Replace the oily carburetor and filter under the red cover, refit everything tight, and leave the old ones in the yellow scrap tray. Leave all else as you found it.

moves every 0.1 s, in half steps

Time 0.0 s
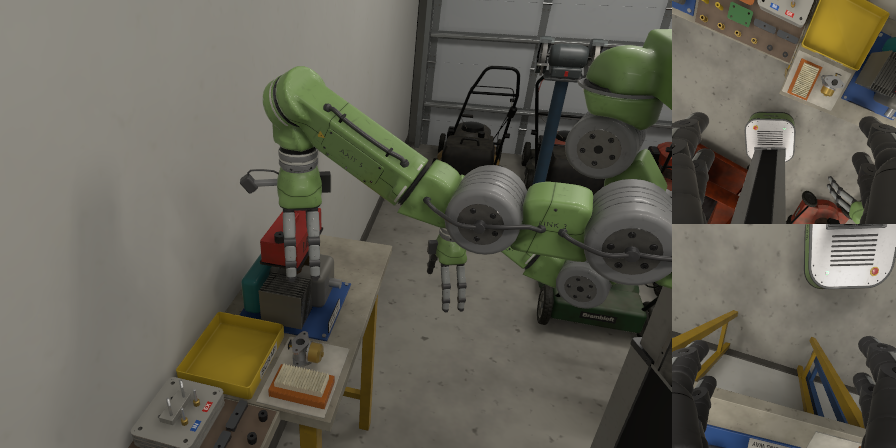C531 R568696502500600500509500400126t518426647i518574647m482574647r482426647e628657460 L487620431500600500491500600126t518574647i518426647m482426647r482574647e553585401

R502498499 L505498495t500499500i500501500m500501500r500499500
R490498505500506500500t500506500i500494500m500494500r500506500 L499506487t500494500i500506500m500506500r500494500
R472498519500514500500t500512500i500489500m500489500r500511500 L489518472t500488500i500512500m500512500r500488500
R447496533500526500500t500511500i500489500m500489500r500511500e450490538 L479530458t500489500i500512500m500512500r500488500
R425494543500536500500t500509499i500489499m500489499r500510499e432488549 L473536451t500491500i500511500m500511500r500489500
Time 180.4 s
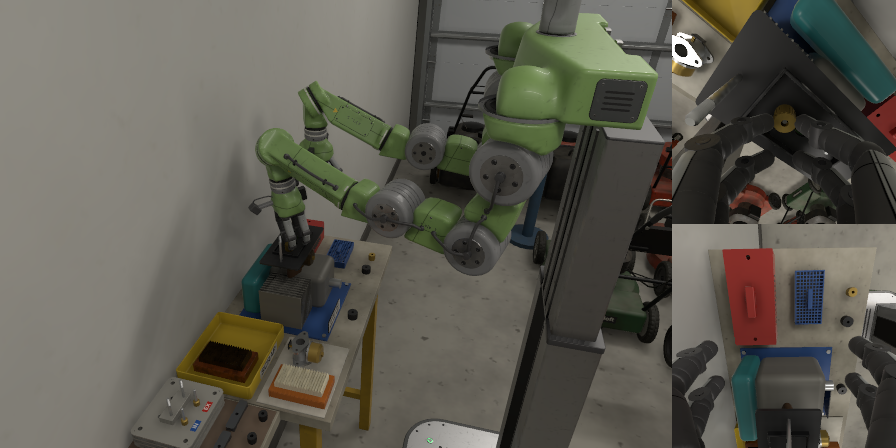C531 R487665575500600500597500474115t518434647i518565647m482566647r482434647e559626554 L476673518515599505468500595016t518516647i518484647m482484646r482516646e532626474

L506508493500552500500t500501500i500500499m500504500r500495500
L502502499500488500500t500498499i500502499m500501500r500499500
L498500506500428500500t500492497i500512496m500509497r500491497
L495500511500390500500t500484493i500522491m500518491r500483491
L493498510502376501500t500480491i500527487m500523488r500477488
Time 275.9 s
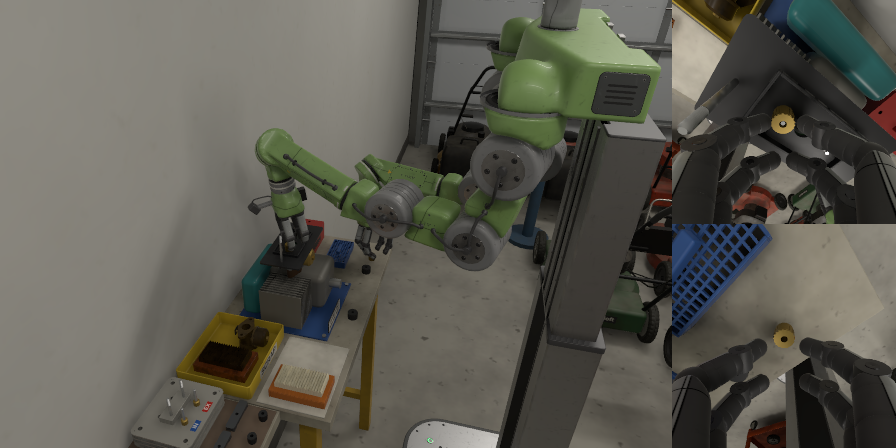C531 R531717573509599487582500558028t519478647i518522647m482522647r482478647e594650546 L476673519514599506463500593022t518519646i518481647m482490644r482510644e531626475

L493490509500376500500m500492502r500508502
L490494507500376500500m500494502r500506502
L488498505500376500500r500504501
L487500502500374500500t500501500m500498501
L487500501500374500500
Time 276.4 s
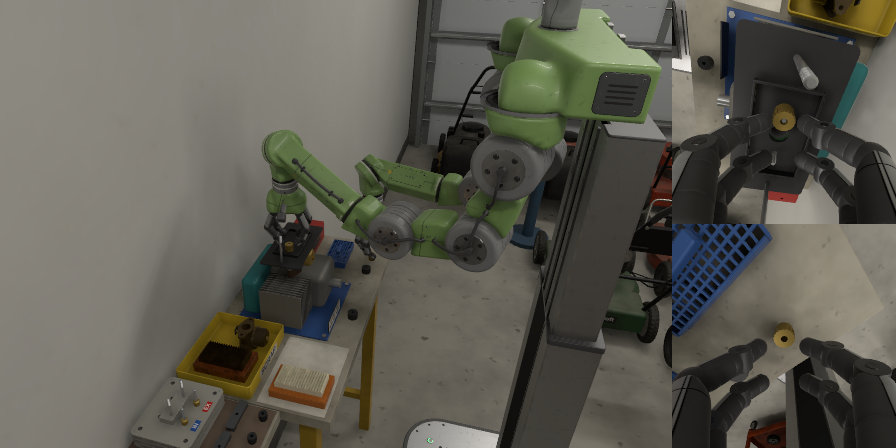C531 R531717573509599487582500558028t519478647i518522647m482522647r482478647e594650546 L473672521501599515400500508022t518519646i518481647m482482646r482518646e533638474

L487502496502374501500t500496500i500505499m500504500r500496500
L488508492502374501500i500506500m500505500
L490514491500394500500t500495500m500505500e508516502
L495510495500440500500t501500500i500499500m500505500r500496500e503504503
L502504499500498500500t500498499i500504498m500502499r500498499
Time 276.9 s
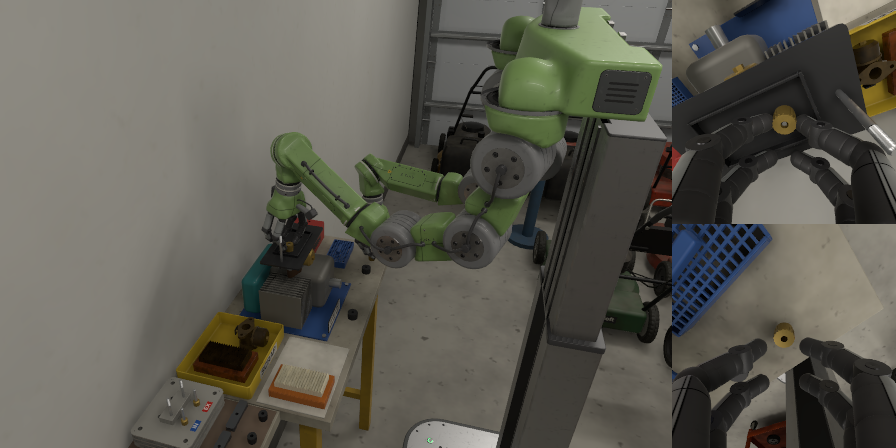C531 R531717573509599487582500558028t519478647i518522647m482522647r482478647e594649546 L469674520488599510433500425017t518516647i518483647m482487647r482514646e535644474

L510502503500562500500t500491496i500515494m500511495r500489495
L513498504500604500500t500484493i500523490m500519490r500481491
L516498502500622500500t500481491i500527487m500522488r500479489
L516498501500626500500t500482492m500516491r500484492
L518498497500626500500m500516492
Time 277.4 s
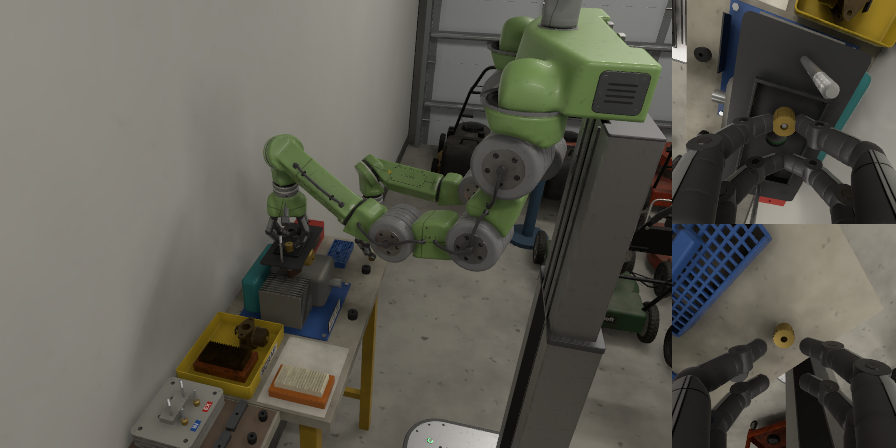C531 R531717573509599487582500558028t519478647i518522647m482522647r482478647e594650546 L472674521500599515400500499013t519514646i518486646m482495643r482506643e534640473

L517498492500626500500
L515498490500626500500
L512498487500626500500
L511498484500624500500
L508498486502606501500t500490496i500516494m500510496r500490496
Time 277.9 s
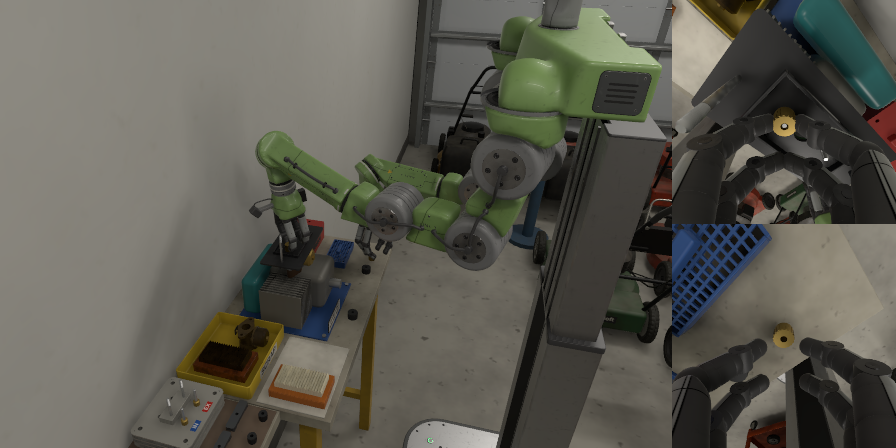C531 R531717573509599487582500558028t519478647i518522647m482522647r482478647e594650546 L476674519514599506455501589013t519514646i518486646m482495643r482506643e532628475

L505498491502562501500t500498499i500503499m500502499r500498499
L501498496500522500500t500501500i500499500m500499500r500501500
L501496498t499502500i500499500m500499500r500501500
Lt499502500i500499500m500498500r500502500
Lt500502500i500498500m500498500r500502500
Lt500503500i500497500m500497500r500503500
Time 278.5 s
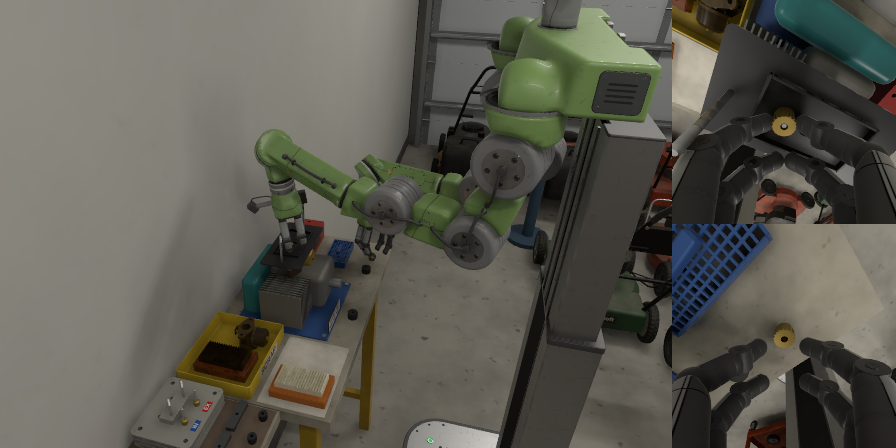C531 R531717573509599487582500558028t519478647i518522647m482522647r482478647e594650546 L476674518515599503481500598019t519517646i518483647m482492644r482509643e531624475

Lt500501500i500497499
Lt500501500m500492501r500506501
R501502498 Lt500501500i500499500m500491502r500508502
R502512499 Lm500491502r500508502
R502520499 Lm500494502r500506502
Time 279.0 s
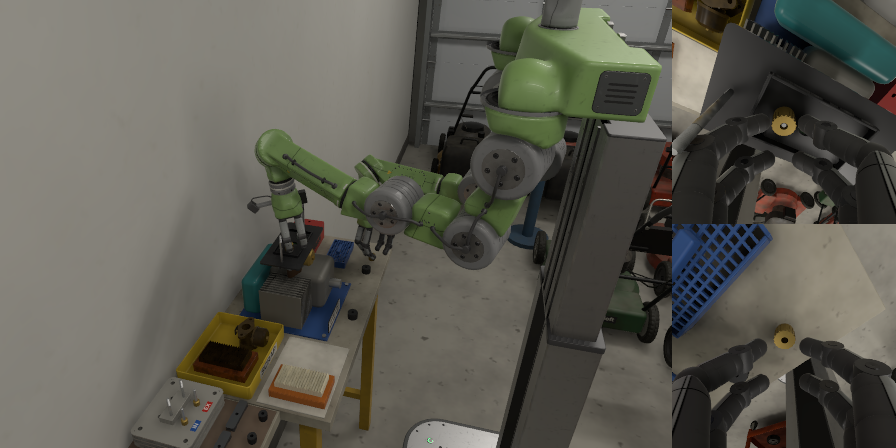C531 R531718573509599487582500558028t519478647i518522647m482522647r482478647e594650546 L476674518515599503481500598024t519520646i518480646m482483645r482517645e531624475

R502524499
R502518499t500504500i500495500m500496500r500505500 Lt500501501r500502501
R502510499t500510500i500490500m500490500r500511500
Rt500503499i500495499m500495499r500505499 Lm500499500
Rt500501500i500499500m500499500r500502500
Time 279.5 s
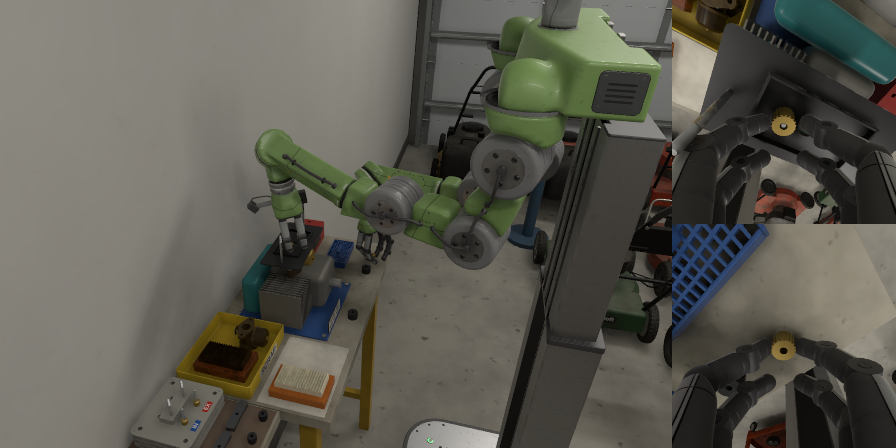C531 R531722573509599487582500558016t519484647i518516647m482516647r482484647e594651546 L476674518515599503481500598025t519521647i518480647m482480646r482520646e531624475

Ri500499500m500496500r500504500
Rt500505499i500492498m500493498r500507498
Rt500512495i500482493m500483493r500517493
Rt500518492i500474487m500477488r500523487
Rt500518491
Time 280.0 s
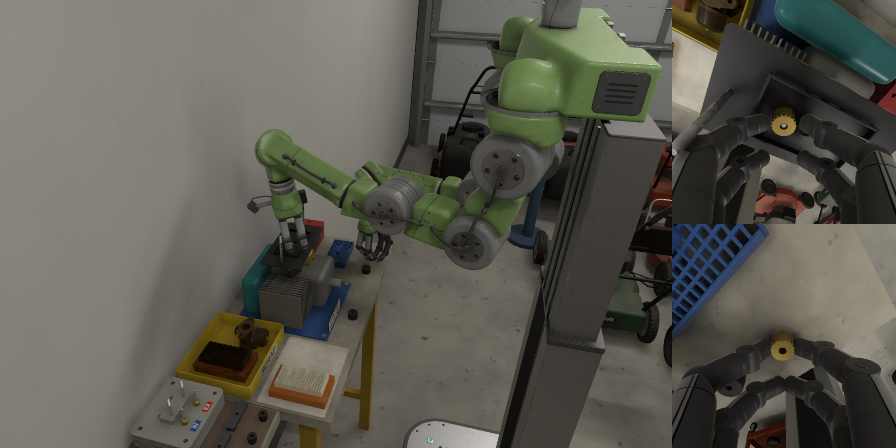C531 R531722573509599487582500558013t519485646i518514646m482506643r482495643e594651546 L476674518515599503481500598025t519521647i518480647m482479646r482520646e531624475

Rt500518492i500475487r500517491
Ri500475488
R501490498 L502490499
R499472498 L502472499
R494454492500504500500e498494501 L503450497e498460501
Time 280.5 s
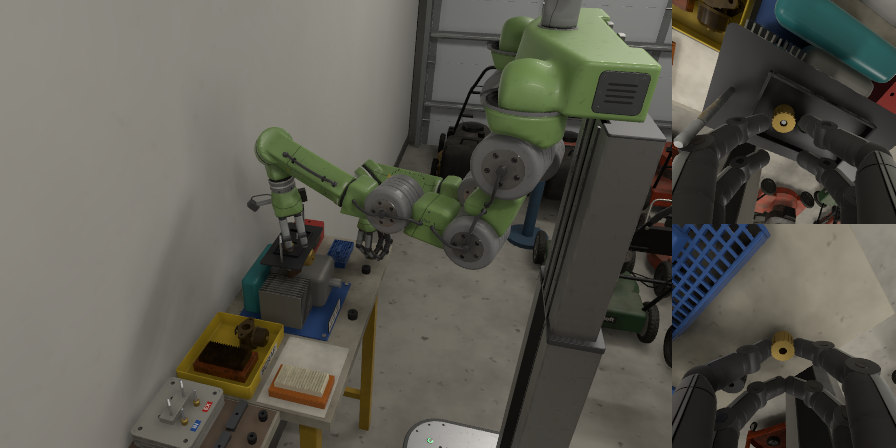C531 R531721573509599487582500558012t519485646i518514646m482506643r482495643e594651546 L476673518516599503481500598025t519521647i518480647m482479646r482520646e531623475

R484442485500510500500e498500501 L502436494e498446499
R472434475500518500500 L501434488500498500500t500504500i500495500m500496500r500505500
R460426466500524500500 L500444479500492500500t500510500i500490500m500490500r500510500
R452420457501528498500 L498458470500480500500t500514500i500485500m500485500r500515500
R447416454500530500500 L496472463498460501500t500517500i500483500m500483500r500517500
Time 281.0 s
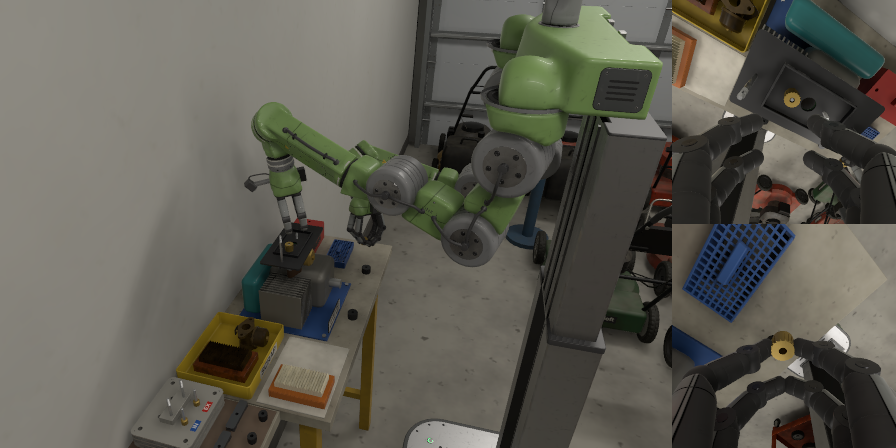C531 R523703567507599486590500543012t519485646i518514646m482506643r482495643e590648547 L476657515515599504474500597043t519530647i518471647m482471647r482529647e532612473

R445416453500530500500 L498482458497446503500t500517500i500482500m500482500r500518500
R449416454498530499500 L495488451497440503500t500518500i500481500m500481500r500519500
R449414454498530499500 L497492445498438501500t500515500i500484500m500484500r500516500
R448416456500532500500 L496494443498438501500
R446416455500532500500 L496496443497438503500
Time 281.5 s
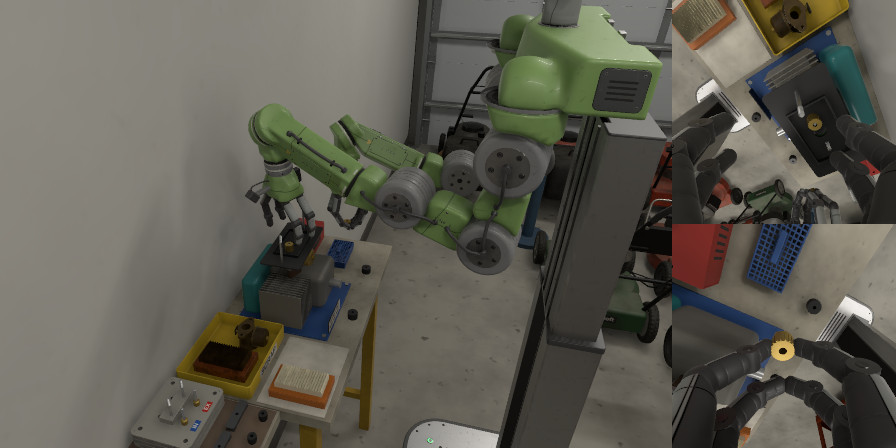C531 R510683556503599485598500520012t519485646i518514646m482506643r482495643e579640547 L475655504510599508433501574090t519554647i518448647m482447647r482553647e535616466

R448416456498530499500 L496502447497438503500
R448416456498528501500 L499510446498438501500
R448416456499528502500 L500522444496440501500
R447418454500530500500 L503536440496440501500
R442424450500534500500 L504554441496440501500e522550475
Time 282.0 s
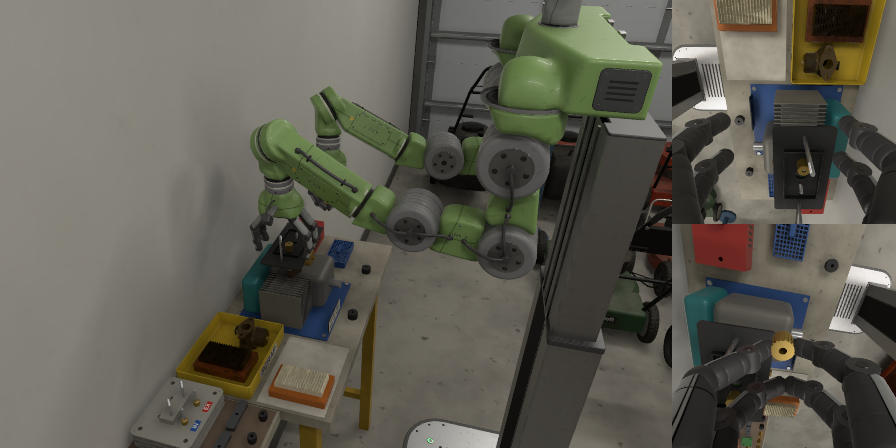C531 R494660543499599485600499490012t519485646i518514646m482506643r482495643e566626546 L473659488502600509403500523095t519556647i518445647m482445647r482555647e540625459

R438448447499536502500e465470492 L506562441496440501500e527548477
R436494446499536502500e474486490 L508566444496438499500e529544479
R440536449500536500500e478492490 L511566447496438499500e529542479
R443560452500534500500 L512568445496438499500
R455566462499528502500e478518490 L514570446496438499500e528544483
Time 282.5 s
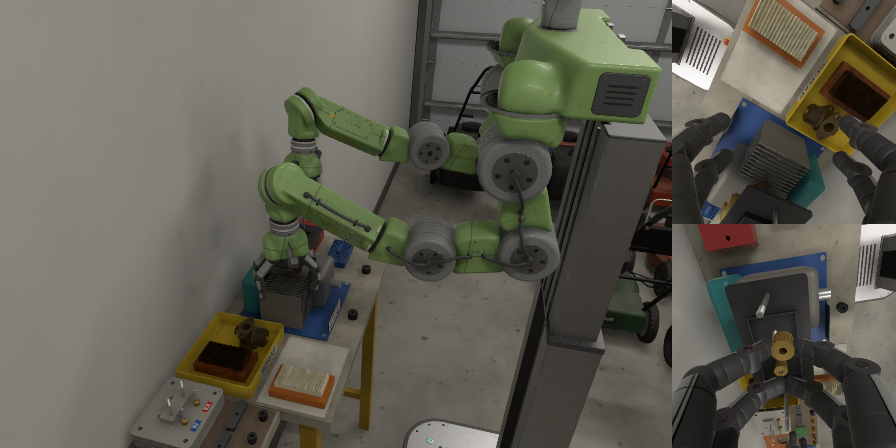C531 R478660530495599486591499459012t519485646i518514646m482506643r482495643e555621541 L475676473498600506405500468095t519556647i518445647m482445647r482555647e548637453

R473560478 L515570446496438499500
R490542491499506504500 L517566447496438499500
R500522500 L520566445496438499500
L522566446497438497500
L521568448497438497500
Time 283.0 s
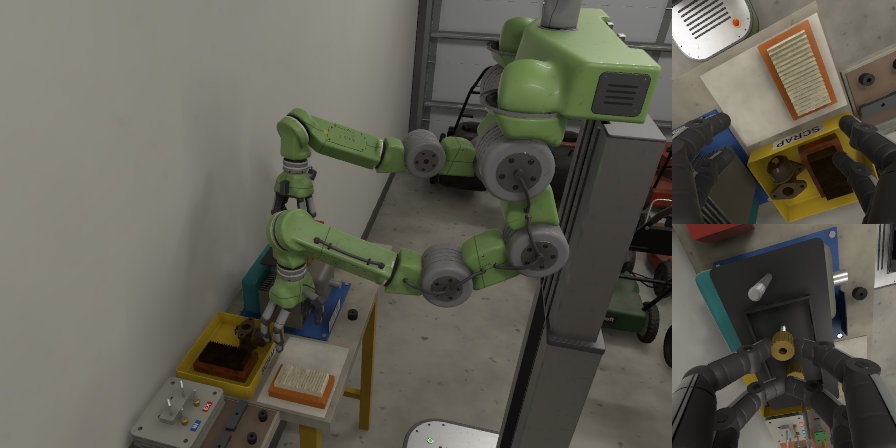C531 R474669527493599486588500453012t519485646i518514646m482506643r482495643e554624540 L479694459498600502437501423095t519556647i518445647m482445647r482555647e555649449

L521564450497440497500
L518558457497446497500
L513550468499458498500
L509546482498478499500
L507536491
